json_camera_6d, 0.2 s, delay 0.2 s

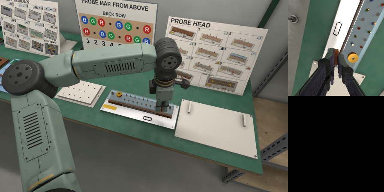R 67 43 633, 2 63 78, -3 -78 63, 5. Base. Camera 621, -1 -63 -77
{"arm": {"position": [0.067, 0.043, 0.633], "rotation": [-0.999, 0.038, -0.005, -0.032, -0.777, 0.629], "gripper": 0.005}, "base": [0.000, 0.000, 0.000]}

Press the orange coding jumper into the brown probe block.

{"arm": {"position": [0.016, 0.047, 0.643], "rotation": [-0.958, -0.217, 0.187, 0.287, -0.744, 0.604], "gripper": 0.000}, "base": [0.000, 0.000, 0.000]}
